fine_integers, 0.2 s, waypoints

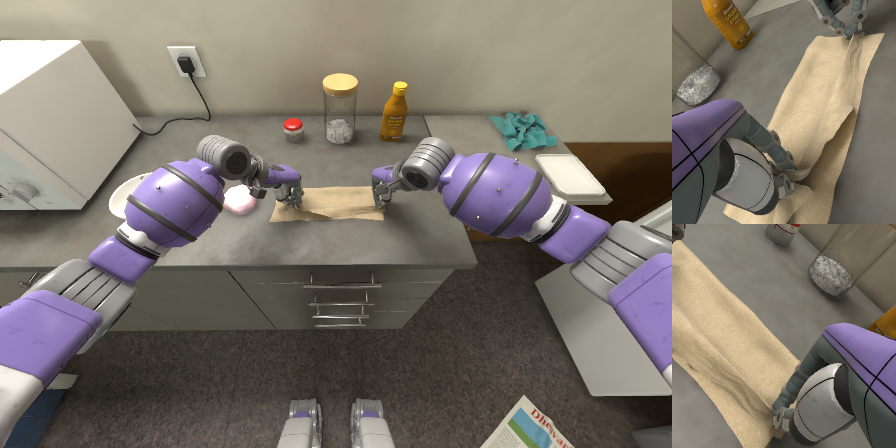R 507 -112 924, -6 0 -100, 95 31 -6, 0, tips 13 42 123, 17 52 124, 7 45 62, -10 43 56. L 504 116 923, -5 -1 -100, -74 67 3, 0, tips 16 -50 121, 24 -59 126, 4 -56 124, -12 -52 122. Base. Head 0 54. Camera 93 0 1411, 58 0 -81, 0 -100 0
50686,-11186,92400,-18128,-25058,542,0,1319,4234,12256,1689,5194,12397,692,4499,6235,-991,4300,5551,50354,11628,92332,12540,-28220,-207,0,1580,-5037,12061,2389,-5857,12575,401,-5601,12433,-1220,-5201,12165,0,0,0,-6,9503

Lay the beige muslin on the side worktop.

50841,-11189,92003,-18416,-25430,23,0,1932,7110,10734,2283,2413,10775,688,4503,6231,-990,4306,5630,50523,11527,92069,12744,-28642,108,0,1914,-7265,10741,1987,-3816,11642,461,-4839,12060,-1220,-5195,12166,-9,9,0,-11,9493
